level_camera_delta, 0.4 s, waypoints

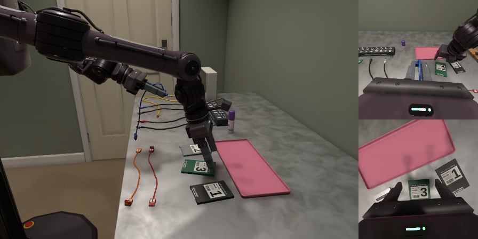R 93 382 643, 32 94 -6, -20 0 -98, 88. L -63 232 813, 90 44 -4, -4 0 -100, 14. Camera 432, -1 38 93, 100 1 0

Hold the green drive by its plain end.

R500534499500500499494 L500500500500500500486
